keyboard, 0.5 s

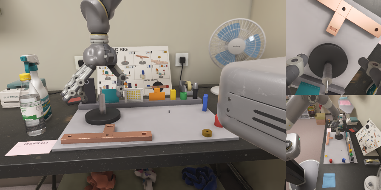R -148 199 649, -3 100 -1, -88 -3 -47, 105, tips 0 -65 176, 30 124 157, 0 63 178, -30 124 157. Camera 330, -1 30 95, 100 2 0

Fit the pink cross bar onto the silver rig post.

> d15 f31 s46 i1 q40 z3 index 0 1 -1
